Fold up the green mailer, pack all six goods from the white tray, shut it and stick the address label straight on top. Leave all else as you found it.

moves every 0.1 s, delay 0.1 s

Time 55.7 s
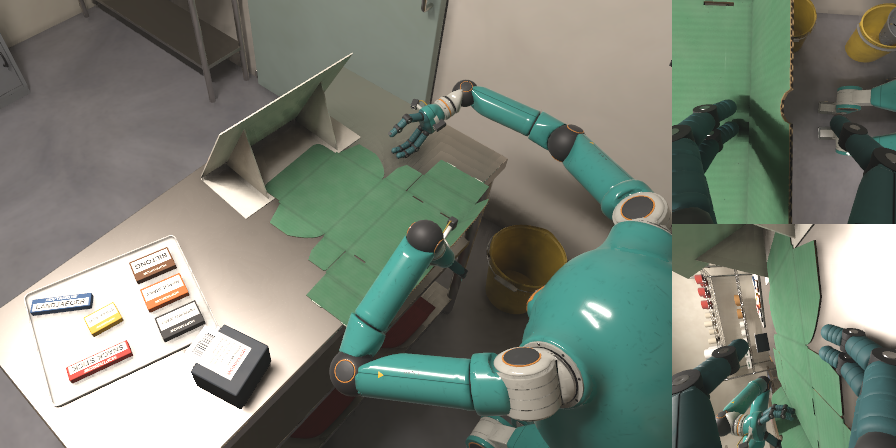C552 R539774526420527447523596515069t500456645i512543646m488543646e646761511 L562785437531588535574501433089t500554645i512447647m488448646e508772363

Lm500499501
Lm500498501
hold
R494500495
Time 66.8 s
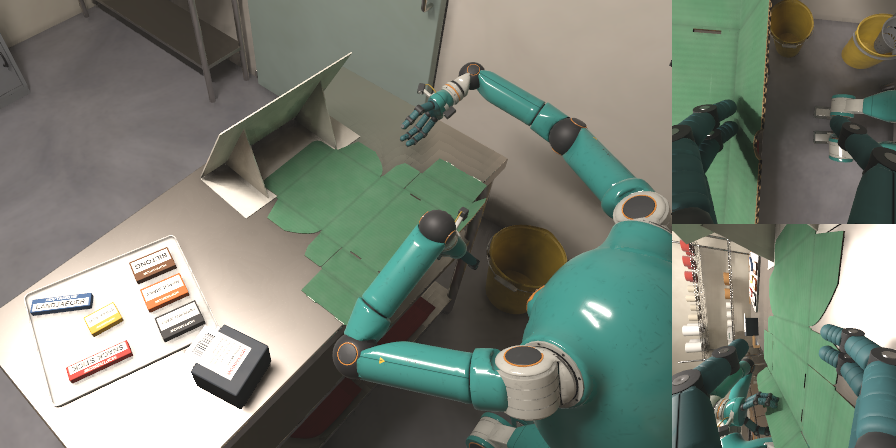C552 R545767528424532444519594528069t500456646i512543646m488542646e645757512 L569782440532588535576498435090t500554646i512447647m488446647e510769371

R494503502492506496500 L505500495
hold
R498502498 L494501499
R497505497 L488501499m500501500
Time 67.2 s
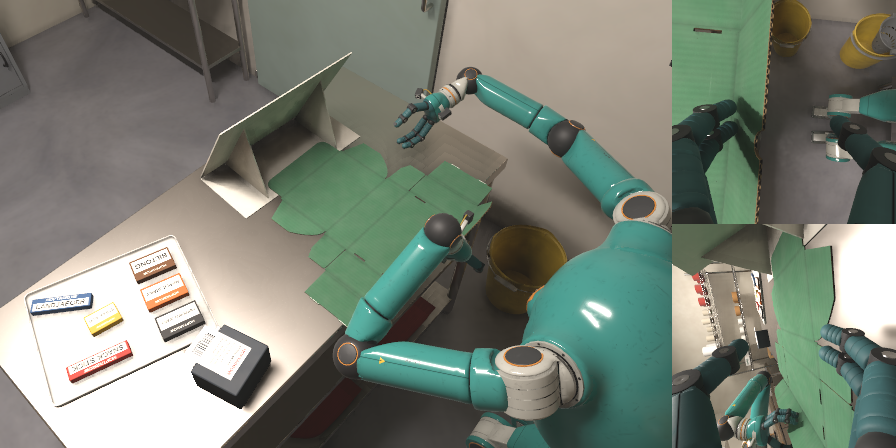C552 R543768529421530446525595517069t500456646i512543646m488542646e645758512 L571782438532588534576498435090t500554646i512447647m488446647e510770370

R498504497 L490500500
hold
hold
L500500500
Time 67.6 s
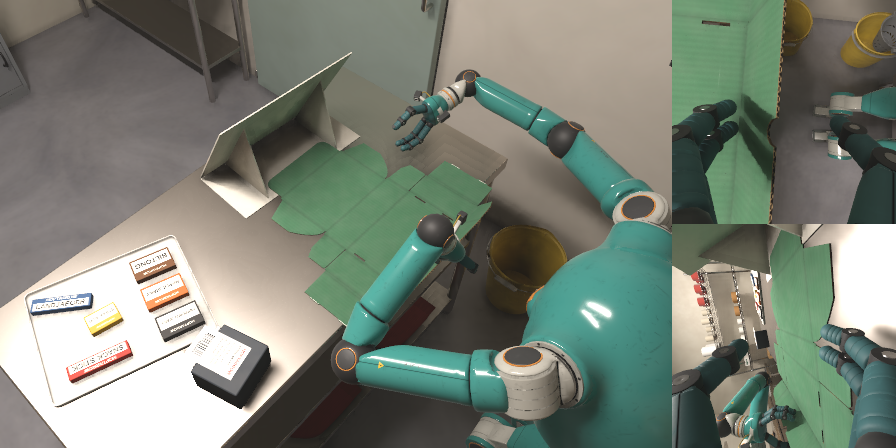C552 R542769528421530446525595517069t500456646i512543646m488542646e645759511 L568782438532588534576498435090t500554646i512447647m488447647e509770368

hold
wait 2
R501500499
hold
hold
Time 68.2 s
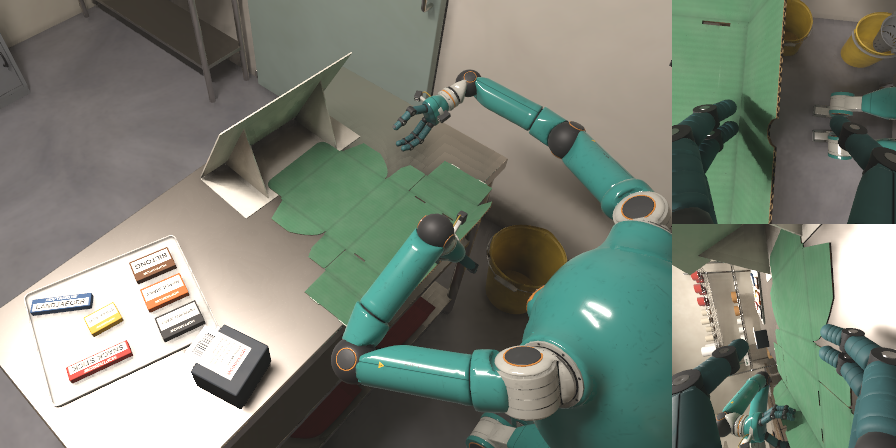C552 R542769528421530446525595517069t500456646i512543646m488542646e645759511 L568782438532588534576498435090t500554646i512447647m488447647e509770368

hold
R498508503499501501500 L495501501500501500500
R497516505499502502500 L492503503500502500500
R497514503499502501500 L493504503
R498506501 L496504501500501500500
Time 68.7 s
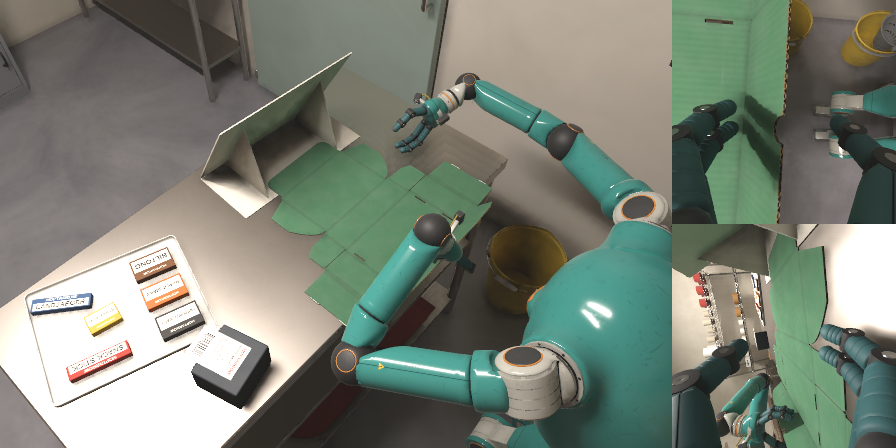C552 R541774529420528447524596516069t500456646i512543646m488542646e644761511 L566782438533588534575498433090t500554646i512447647m488447647e509770367

R498501499 L498505500
R498501498 L499505500
L500505501
R499500499 L500505501
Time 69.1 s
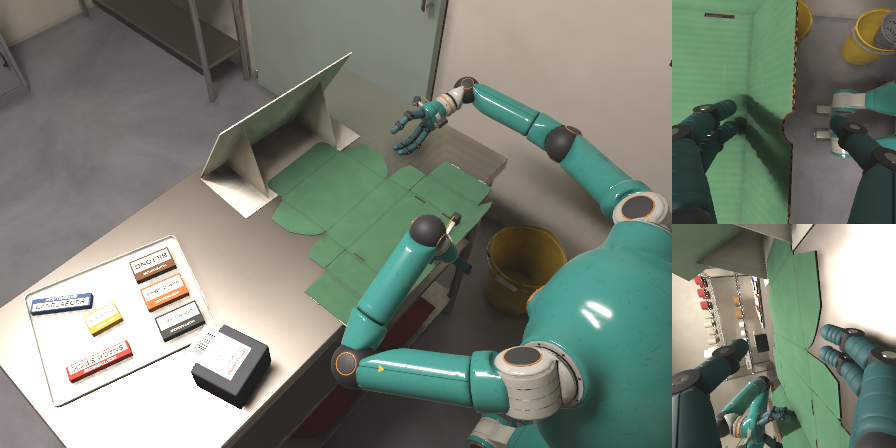C552 R540774529420528448524596515069t500456646i512543646m488542646e644762510 L565784439533588533574498433090t500554646i512447647m488447647e509771366

L500504500
R500500499500500501500
hold
hold
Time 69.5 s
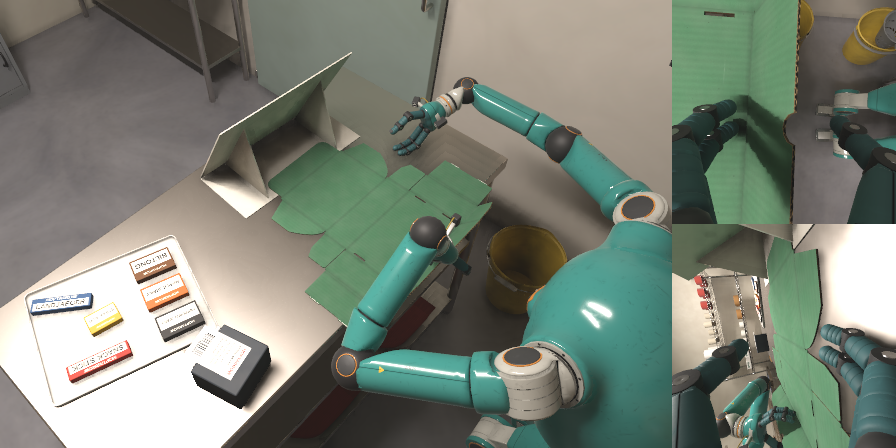C552 R540774528419528448523596515069t500456646i512543646m488542646e645762510 L565785439532588534574499433090t500554646i512447647m488447646e509771366

L500504500
L499505500
L499506500
L499507500m500499501
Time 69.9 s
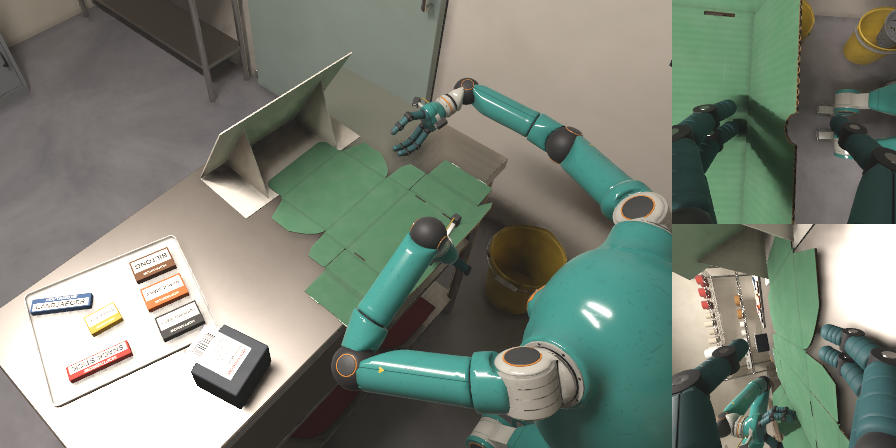C552 R540774528419527448523596515069t500456646i512543646m488542646e645762510 L565785439532588535574499433089t500554646i512447647m488448646e509772366

L500508500
L500508500
hold
Lm500499500
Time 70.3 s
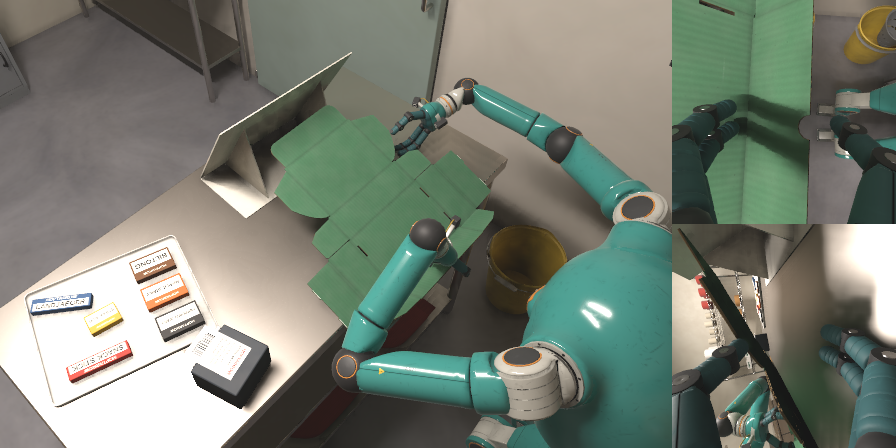C552 R540774528419527448523596515069t500456646i512543646m488542646e644762510 L565787439532588534574499433090t500554646i512447647m488447647e509773365

Lm500499500
hold
hold
hold
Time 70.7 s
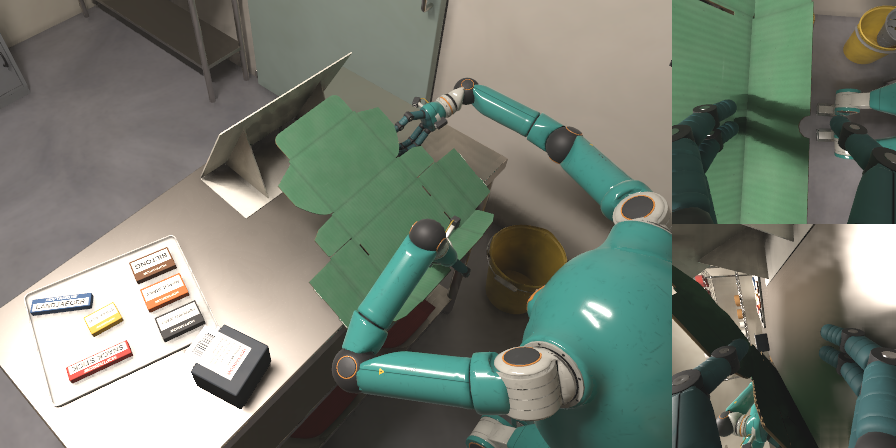C552 R540774528419527448523596515069t500456646i512543646m488542646e644762510 L565787439532588534574499433090t500554646i512447647m488447647e509773365

R500500501
R503500505
R507500509
R509501511
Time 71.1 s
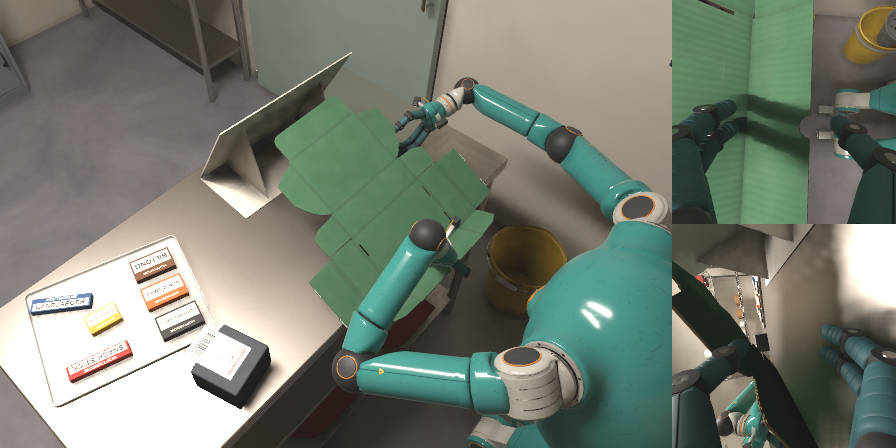C552 R541774530419527448523596515069t500456646i512543646m488542646e644762511 L565787439532588534574499433090t500554646i512447647m488447647e509773365

R509501510
R506500506 L499502500
L499501500
Lm500498500
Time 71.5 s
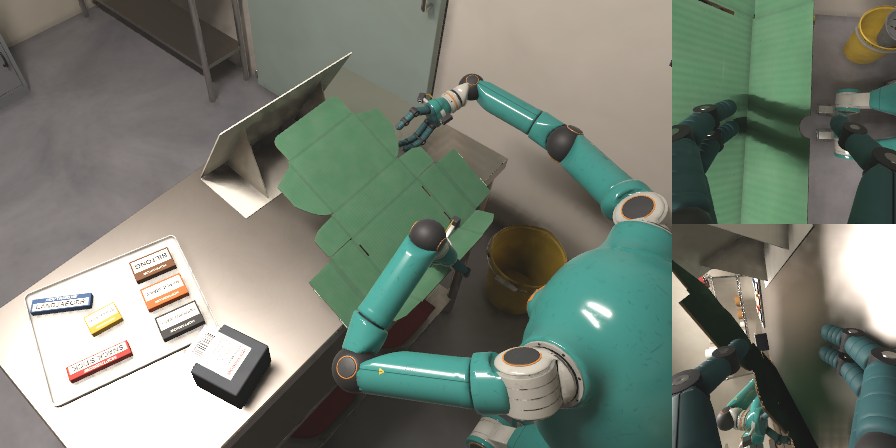C552 R545774533419527448523596515069t500456646i512543646m488542646e645761511 L565787439532588534574499433090t500554646i512447647m488447647e509772365

L500501500
L500501500
L500501500
hold
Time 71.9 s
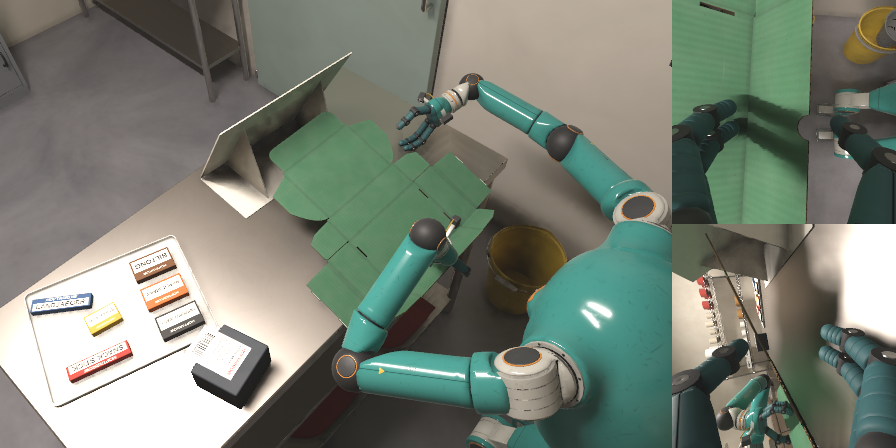C552 R545774533419527448523596515069t500456646i512543646m488542646e645761511 L565786439532588534574499433090t500554646i512447647m488448647e509772365

Lm500497500
hold
hold
R489501489e501499501
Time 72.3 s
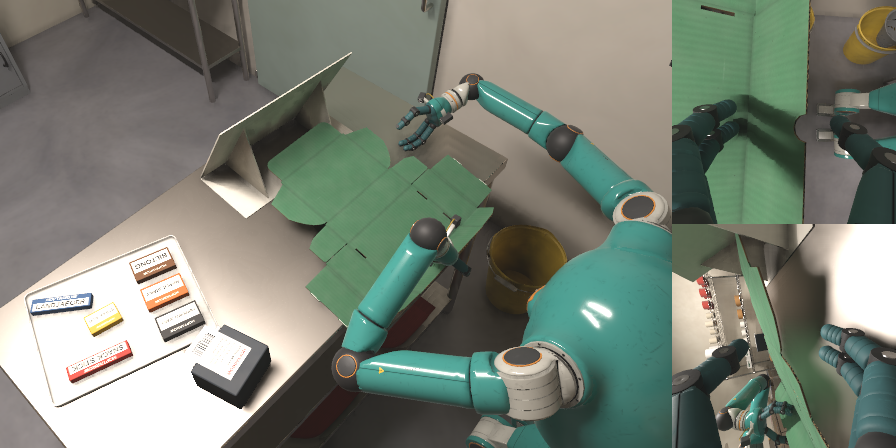C552 R545774533419527448523596515069t500456646i512543646m488542646e645761511 L565786439532588534574499433090t500554646i512447647m488448646e509772366

R479501478 Lm500497500
R476500474
R476500474
R476501474
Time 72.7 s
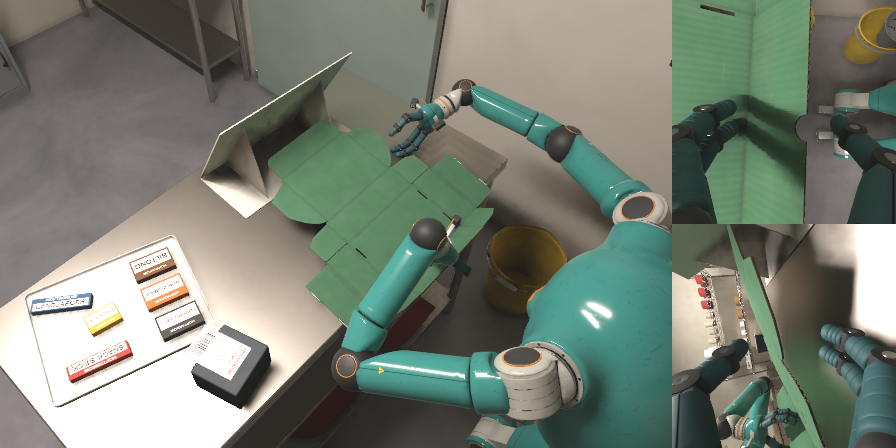C552 R536774524419527448523596515069t500456646i512543646m488542646e643762510 L565786439532588534574499433090t500554646i512447647m488447646e509772366

R476500474
R477500474 Lm500496501
R478500475 L499502500
R486500485 L499500500
